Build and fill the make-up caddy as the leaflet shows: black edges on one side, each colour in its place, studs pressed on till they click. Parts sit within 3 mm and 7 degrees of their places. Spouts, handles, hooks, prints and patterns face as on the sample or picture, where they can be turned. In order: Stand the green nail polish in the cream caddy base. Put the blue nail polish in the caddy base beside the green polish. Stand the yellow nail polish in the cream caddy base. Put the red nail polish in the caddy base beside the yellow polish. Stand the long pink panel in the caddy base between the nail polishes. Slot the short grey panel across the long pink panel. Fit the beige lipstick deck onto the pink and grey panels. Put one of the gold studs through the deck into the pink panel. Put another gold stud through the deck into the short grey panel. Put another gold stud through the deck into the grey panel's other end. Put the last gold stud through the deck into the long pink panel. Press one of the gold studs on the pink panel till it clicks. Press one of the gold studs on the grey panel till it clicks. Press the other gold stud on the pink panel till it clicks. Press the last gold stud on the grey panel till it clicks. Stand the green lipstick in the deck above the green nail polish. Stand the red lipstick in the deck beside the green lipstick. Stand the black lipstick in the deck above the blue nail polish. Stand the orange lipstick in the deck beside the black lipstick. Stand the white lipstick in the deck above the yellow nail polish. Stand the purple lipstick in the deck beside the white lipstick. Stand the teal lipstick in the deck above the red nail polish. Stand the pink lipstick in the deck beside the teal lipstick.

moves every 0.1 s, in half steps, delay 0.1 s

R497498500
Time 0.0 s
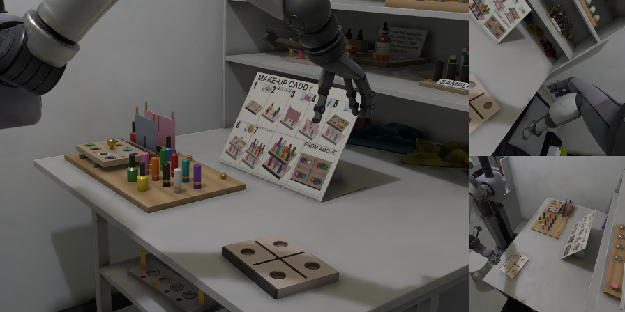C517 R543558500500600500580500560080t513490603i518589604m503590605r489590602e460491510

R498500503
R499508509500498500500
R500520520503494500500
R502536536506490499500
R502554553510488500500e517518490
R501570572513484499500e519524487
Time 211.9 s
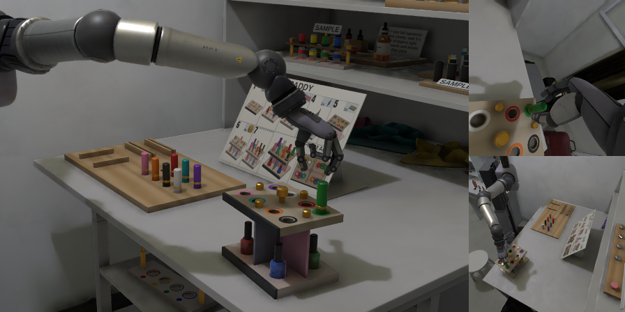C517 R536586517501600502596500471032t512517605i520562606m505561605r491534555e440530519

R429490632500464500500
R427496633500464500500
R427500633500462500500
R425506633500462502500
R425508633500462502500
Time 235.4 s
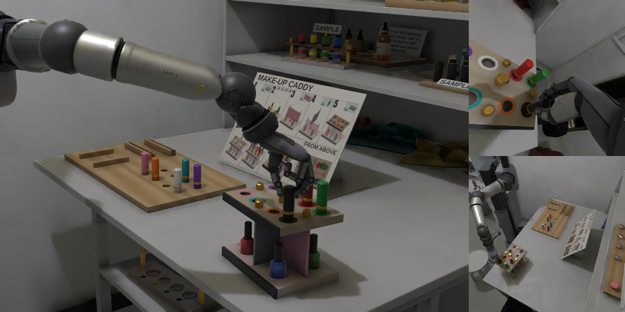C517 R524594501501600498600499499012t512527604i519551605m505552605r492536547e428534509

hold
R498500504
hold
hold
R498498502t501507498i500496499m500497499
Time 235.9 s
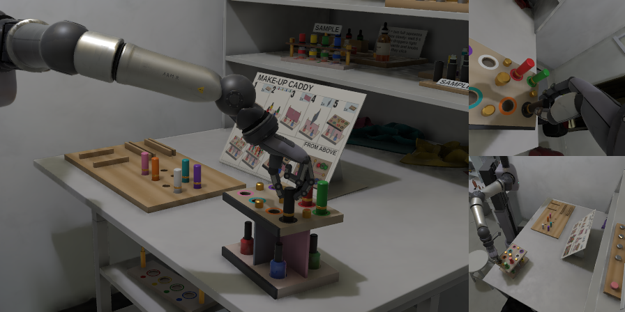C517 R524595501501600498600499499012t512527604i519551605m505552605r492536547e428534509

Rt500501500i500499500m500499500
Rt500499500i500501500m500501500
Rt500498500i499503500m500503500
R500498504t500497500i500504500m500504500
Rt500494500i500507500m500506500r500499502
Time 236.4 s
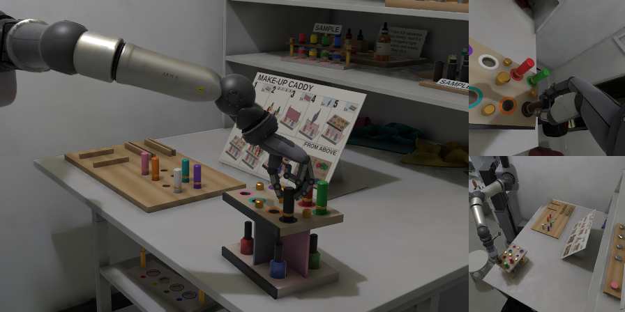C517 R524594501501600498600499499017t512524604i519553605m505554605r492536547e428534509

Rr500499504
Rt501497500r500499505
R498496502t501499500r500499505
R498482502r500499504e498504498
R498464504t500498500i500502500m501502500r500499504
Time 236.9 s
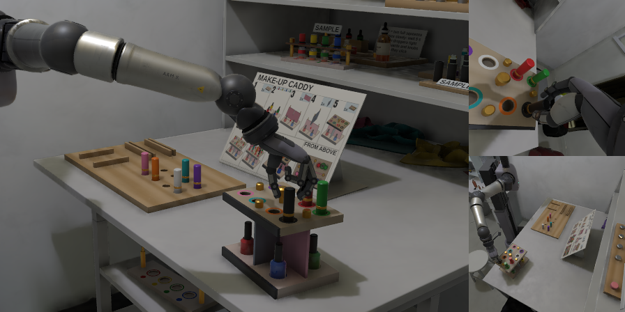C517 R524594501501600498600499499027t512519604i520560606m505559605r492534552e428534509

R493454520500494500500
R485452539500488500500t500498500
R473460572500478500500m500501500
R463472604500468500500
R453482625500460500500
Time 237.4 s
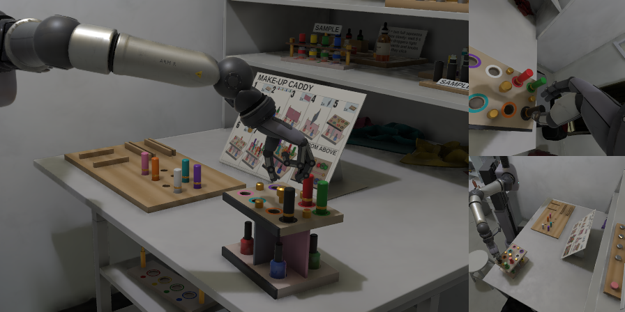C517 R521586508501600498600499507031t512517604i520561606m506561605r492534555e423529507

R449490637500456500500
R446496641500456502500
R444502643502456502500e488498495
R440506640502456502500
R439508638502456500500
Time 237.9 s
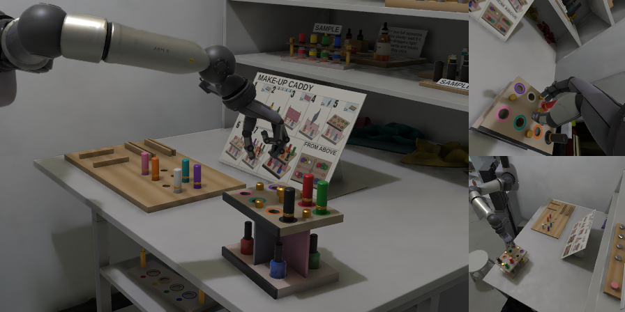C517 R511585535501600499593499536032t512517604i520561606m505562605r492534555e419527506

R437510636502456500500
R435514636500458500500
R431518634500458502500
R429520634500458502500
R427522629502458502500
